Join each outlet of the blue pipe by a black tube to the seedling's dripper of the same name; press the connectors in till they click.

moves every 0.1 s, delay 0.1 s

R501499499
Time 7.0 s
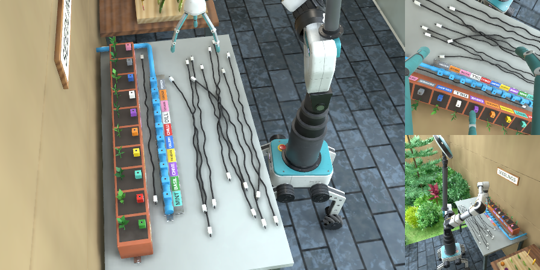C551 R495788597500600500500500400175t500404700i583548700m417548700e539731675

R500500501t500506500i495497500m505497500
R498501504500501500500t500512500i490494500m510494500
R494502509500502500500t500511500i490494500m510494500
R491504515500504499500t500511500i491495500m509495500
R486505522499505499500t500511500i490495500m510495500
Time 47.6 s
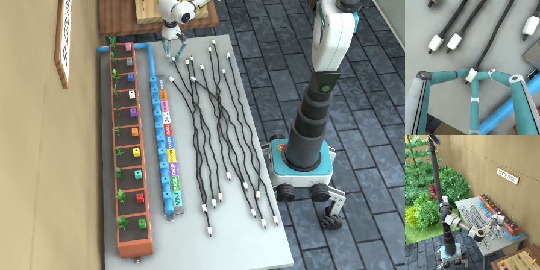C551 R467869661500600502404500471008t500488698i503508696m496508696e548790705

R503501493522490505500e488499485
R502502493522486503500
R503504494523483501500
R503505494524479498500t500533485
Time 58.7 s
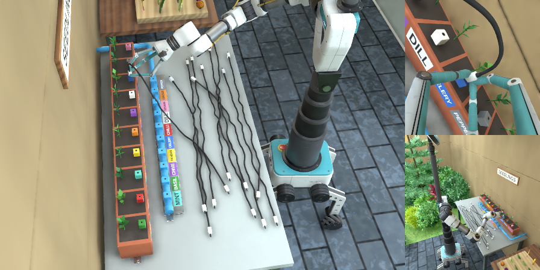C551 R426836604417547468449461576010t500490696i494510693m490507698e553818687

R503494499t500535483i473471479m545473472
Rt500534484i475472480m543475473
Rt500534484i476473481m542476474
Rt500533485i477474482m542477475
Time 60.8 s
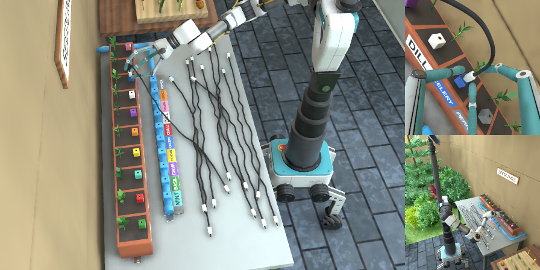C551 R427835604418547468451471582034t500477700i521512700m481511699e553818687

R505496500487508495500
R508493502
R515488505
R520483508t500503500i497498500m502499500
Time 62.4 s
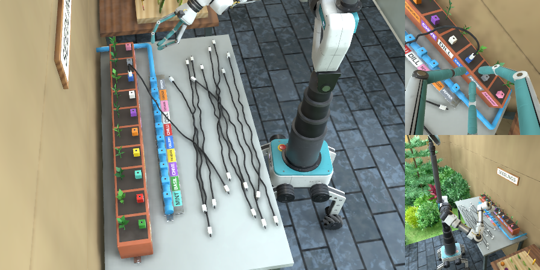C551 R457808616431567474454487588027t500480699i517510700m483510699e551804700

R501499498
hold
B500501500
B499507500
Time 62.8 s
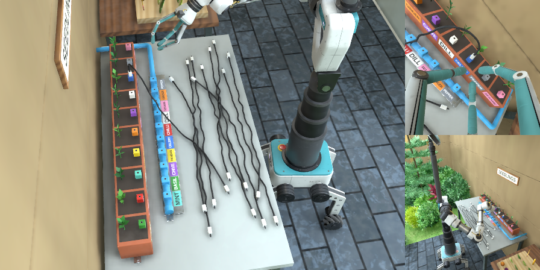C551 R457808616431568474454488588027t500480699i517510700m483510699e551804700

B496519500
B493534500
B491546499
B490555499
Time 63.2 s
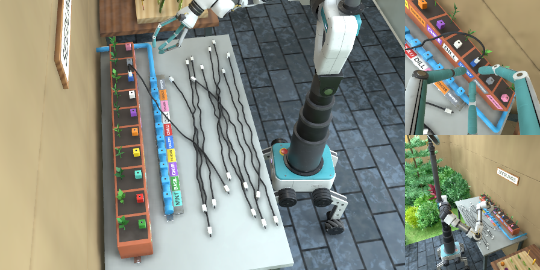C551 R459808608431568473454488588027t500480699i517510700m483510699e552804692

B489560499
B488561499
B488557499
B489551500
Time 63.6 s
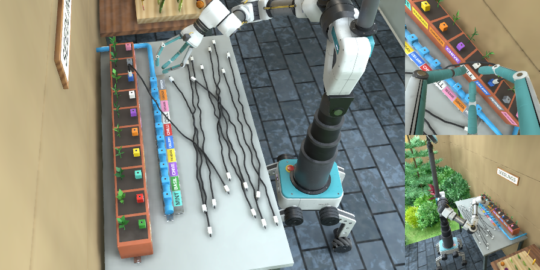C551 R463808583431568474454487588027t500480699i517510700m483510699e556804666

B492542500
B494531500
B496518500
hold
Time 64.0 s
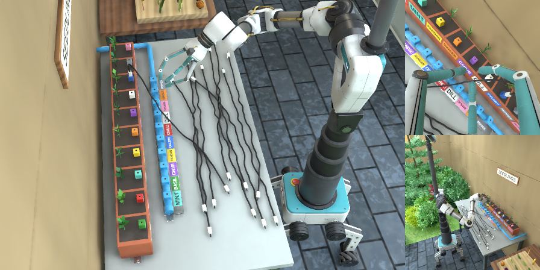C551 R467808564431568474455487588027t500480699i517510700m483510699e562804649

hold
hold
hold
hold
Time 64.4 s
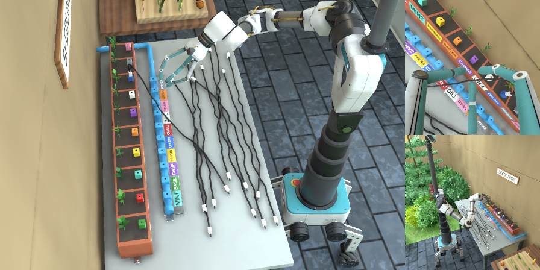C551 R467808565431568474454488588027t500480699i517510700m483510699e563804648

hold
hold
hold
hold
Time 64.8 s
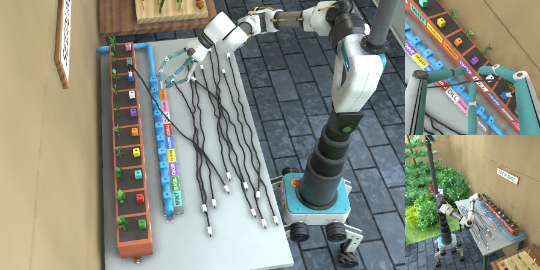C551 R467808563431568474454488588027t500480699i517510700m483510699e562804647

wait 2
R501499498
R499498494500499502500
R497497487500497504500
R494496479500495507500e497501496
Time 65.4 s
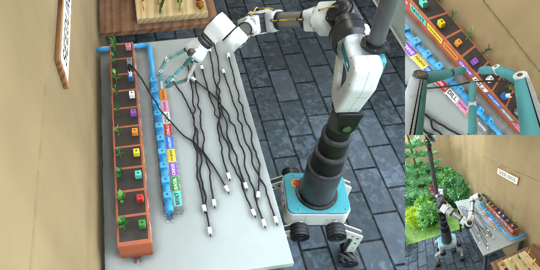C551 R467808562431567473454487588027t500480699i517510700m483510699e562804647

R492494470501492510500e496500495
R491492462501490513500e494499493
R492490452501487515500e493501489
R495489443502485518500e492502487
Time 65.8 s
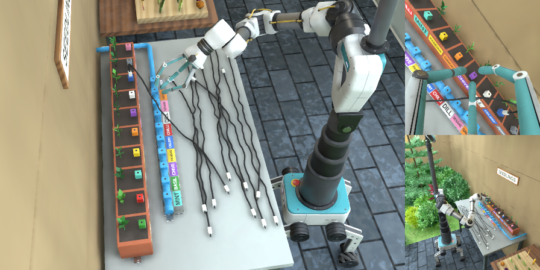C551 R464806554427560468449482584027t500480699i517510700m483510699e560805644

R499487434503482521500e491502485
R506486424503478524500e490502483
R516486416504475527500e490502482
R528489408505471529500e490501480
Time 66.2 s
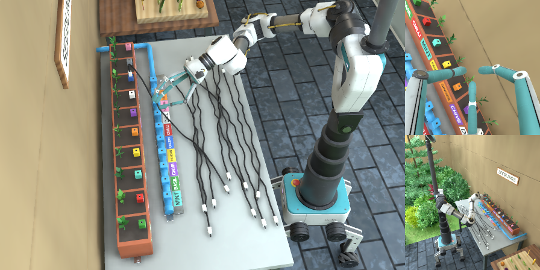C551 R463800527423540451437463569027t500480699i517510700m483510699e556805638

R544492402507468531500e489500478
R561497398508464533500e488500477
R579505398509461534500e488499476
R592510405509458536500e488497477
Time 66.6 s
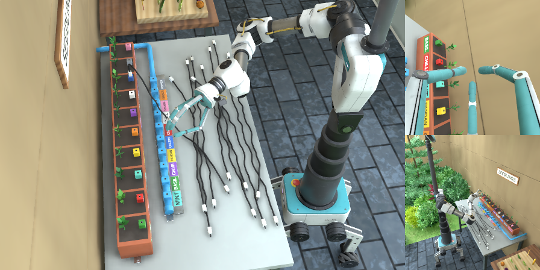C551 R476796495433521429435437543027t500480699i517510700m483510699e552805629

R598512419510457538500e489494480
R594511438510457540500e489491484
R583507457509459542500e489487487
R572504472507460544500e488483489
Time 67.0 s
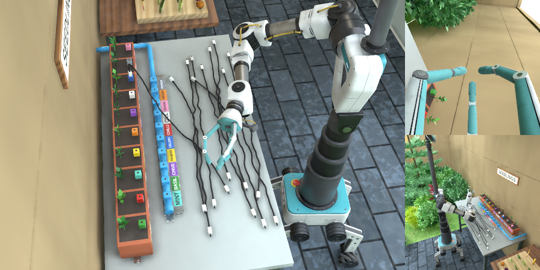C551 R516799462475507404465406502027t500480699i517510700m483510699e547804621

R565506481507461546500e486480486
R562512485508460547500e483476479
R559521486510460548500e481471470
R553530488513459549500e480466462
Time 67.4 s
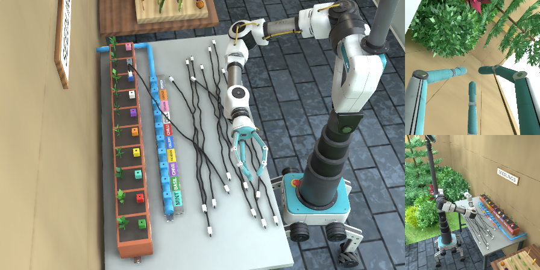C551 R539801455512511401515402491027t500480699i517510700m483510699e542797615

R543540493516459548500e481462456
R528548501519461546500e483460453
R512552509522464544500e486459453
R497550516524467541500e490460455
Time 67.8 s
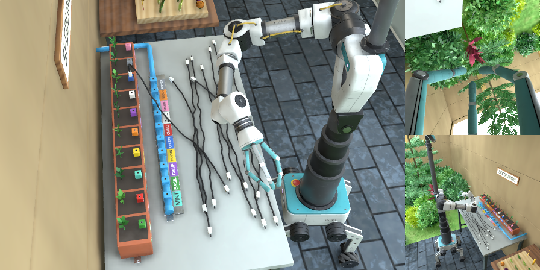C551 R557817454541543420570429498027t500480699i517510700m483510699e536785601

R484545522526470538500e494462457
R473537526526474534500e497464459
R466529528526478531500e499466463
R463520527524482527500e501469466
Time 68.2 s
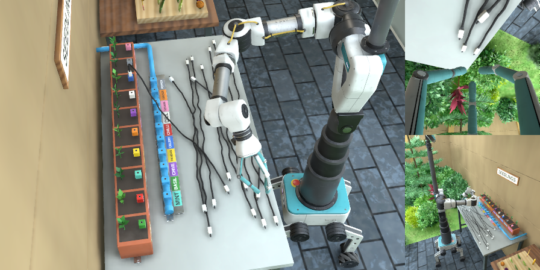C551 R551837465533584458594471517027t500480699i517510700m483510699e533772586

R463511526523485524500e503472470
R465504523520488521500e503476474
R469500520518491517500e504481478
R474498516515494514500e504485482
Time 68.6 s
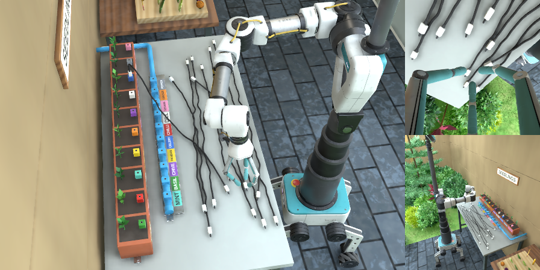C551 R536843476512598486595493530027t500480699i517510700m483510699e534762575

R481496512511496510500e503490486
R489497507507497507500
R495498504
hold
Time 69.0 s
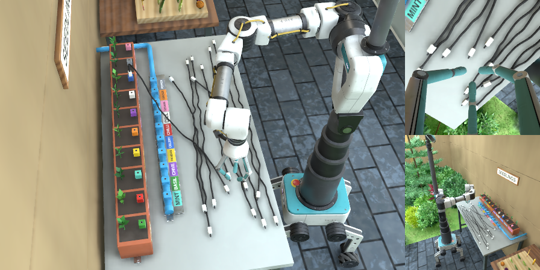C551 R529842481501600499594499534027t500480699i517510700m483510699e535758570

hold
R501500499
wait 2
R500504500
R499510501
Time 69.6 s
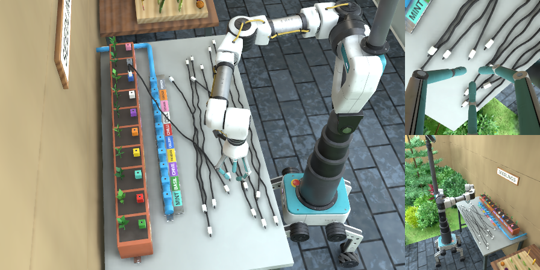C551 R528842481500600500594500535027t500480699i517510700m483510699e535757570

R497520503
R496529504
R495535505501499500500
R495536506
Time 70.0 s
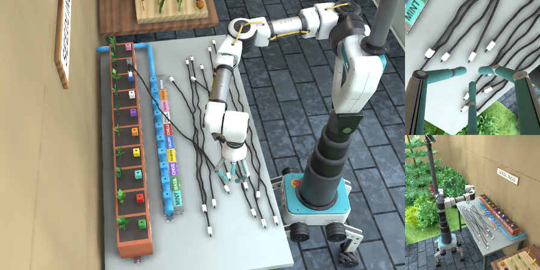C551 R527846482500600499594500535027t500480699i517510700m483510699e535761570

R496536505
R496535505500499501500
R497531504
R498526502
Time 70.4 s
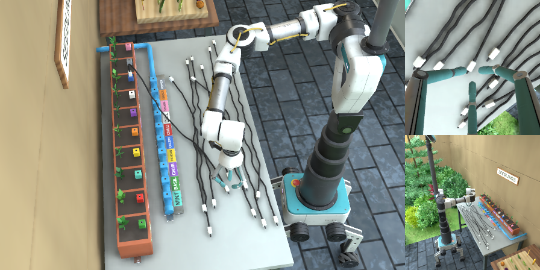C551 R525861484501600500593499536027t500480699i517510700m483510699e535768570

R499519500
R501513499
R501508500
hold
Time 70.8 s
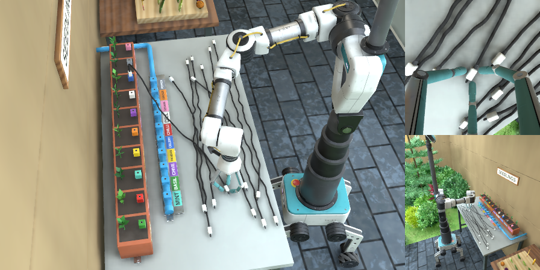C551 R524868485500600500593500536027t500480699i517510700m483510699e536772570

R501501500
hold
hold
Rt500504500i497498500m503498500
R501499499t500505500i496497500m504498500
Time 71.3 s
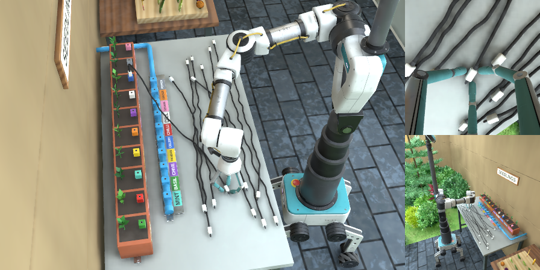C551 R524869485500600500593500536026t500480699i517510699m483510699e536773570

Rt500505500m504498500
Rt500500501i496497500m504498500
Rt500507498i491495497m508495497
R501500500499500500500t500521492i476486489m524485489
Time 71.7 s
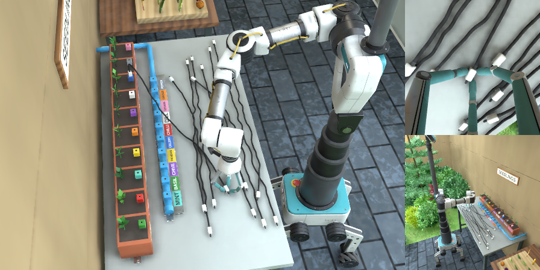C551 R524869485500600500593500536018t500483700i513507700m487508700e536773570

R500501502493499497500t500534484i465479480m535478480
R499501503486497495500t500535484i467477479m533477479
R498501506481494494500t500533484
R499501506479490494500t500532485
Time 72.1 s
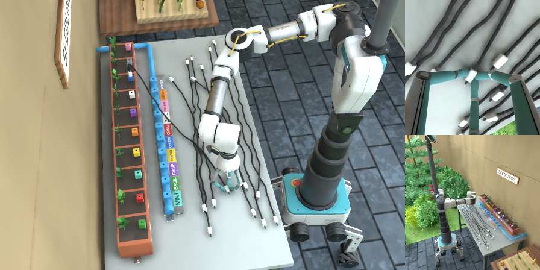C551 R524870485503600493593500537007t500487698i503508696m496508696e535775576

R499503506478486496500
R499504505478483497500
R499505505477479500500t500531486
R498506504476476503500
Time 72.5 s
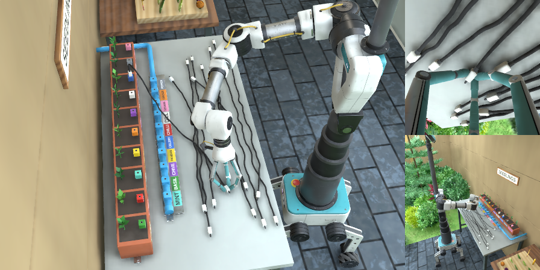C551 R524869485512594469586506550007t500487698i502508696m496508696e535783593

R499507504474473506500
R499508503473471510500
R499507503471468514500i472476481
R499507503471469517500
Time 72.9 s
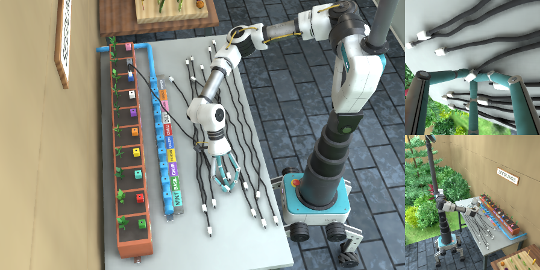C551 R524870486521580444562533571008t500487698i499508695m493506697e540797607

R500505502479478513500
R500501500i479477484
R501490498i483479486m540481478
R501479497499499501500
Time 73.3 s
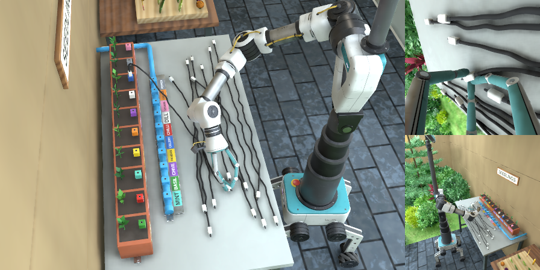C551 R524870486526570433539556573010t500487698i493506693m489503697e547808612

R502470498i479478484
R501469499
R501478499
hold
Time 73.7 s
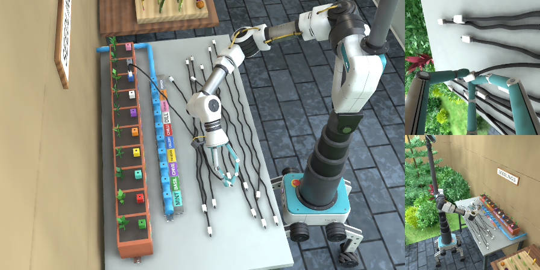C551 R524860486525570433538557573010t500487698i494507693m489504697e545804614

hold
hold
hold
Rm540481477
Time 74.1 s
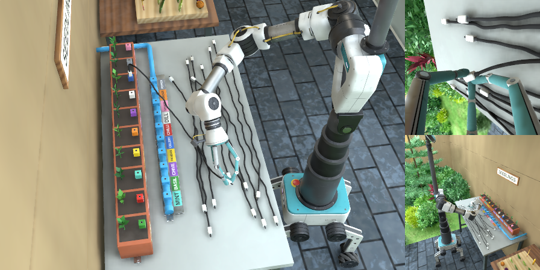C551 R524859486525570433538557573010t500487698i494507693m490504697e545803614

hold
R501500499
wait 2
R499494501501500501500
R496487503503500503500
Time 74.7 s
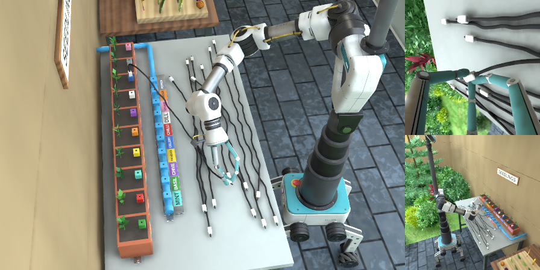C551 R524859486526570433538557573010t500487698i494507693m490504697e545803614

R491475507506500506500t500530487m541481477
R487465510508500508500
R483453514511500510500
R480447517513500512500
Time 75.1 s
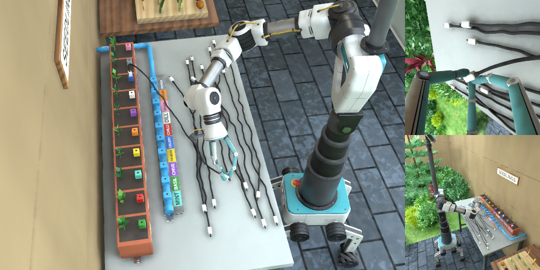C551 R521852488521574437535555576010t500487698i494507693m490504697e542795615

R478442518514500513500
R475443519515500514500
R471445522515500514500m541482476
R467448524515500515500
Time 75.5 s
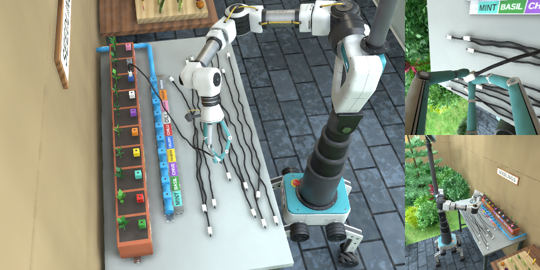C551 R512834496509586449527547584010t500487698i494507693m490504697e536775616

R461451527515500515500
R457453529516500515500e499448492
R454455531517500516500e501451491
R452456532517501516500
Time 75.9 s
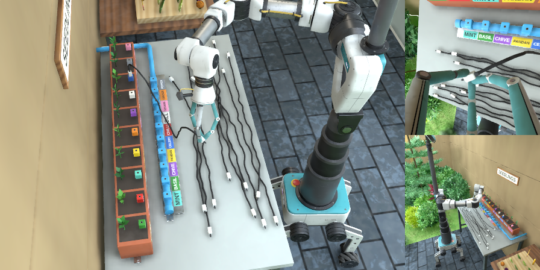C551 R497817506492594466520535592010t500487698i494507693m490504697e534756614

R452458532517501516500
R452458532516501516500m542482476
R452458533516500517500
R452458533517500517500
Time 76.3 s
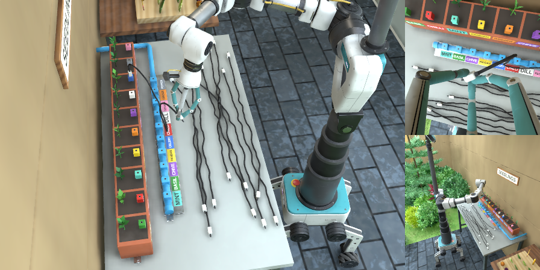C551 R478802519474595485515520597010t500487698i495507693m490504697e536741610

R454462531517500517500
R458470528517501516500
R468487523516501516500t499530488m543483475
R479507518516501516500
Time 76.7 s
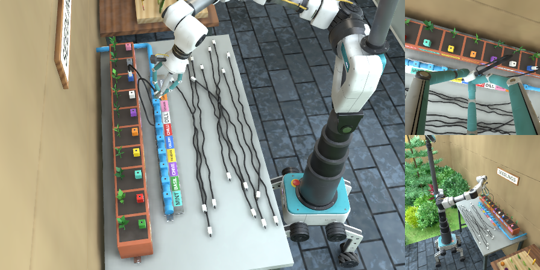C551 R460788532456590503513503599010t500487698i495507693m490505697e538731606

R493533511516500516500m538479478
R503553505516500516500
R511567500516500516500e493515480
R514572498516500516500
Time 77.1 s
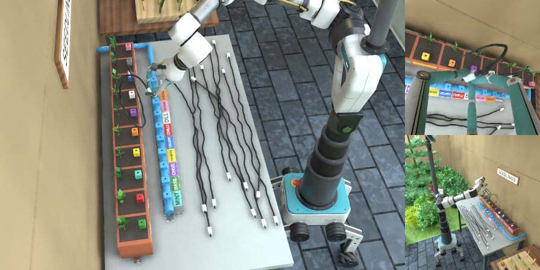C551 R454796538440577520514486598010t500487698i495507693m490504697e537730603

R515572498515500515500
R514571498514500514500
R511564498513501513500
R509557498511501511500
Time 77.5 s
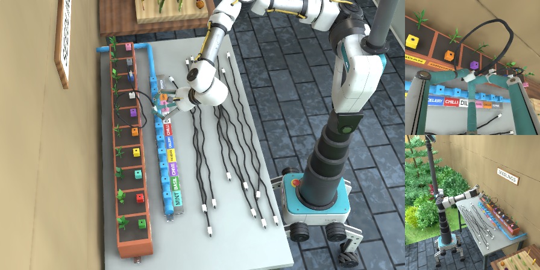C551 R458820539427560532518472594010t500487698i495507693m490504697e535738593

R506548498509501509500
R504542499508500508500
R503535499506500506500
R502529499505500505500m539480477
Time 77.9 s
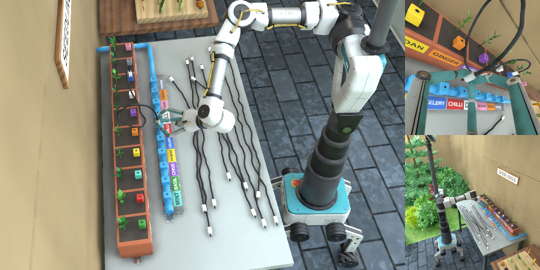C551 R459838539420546539523463590010t500487698i495507693m490504697e533751581

R502521499504500504500
R502515499503500503500
R501507499
hold
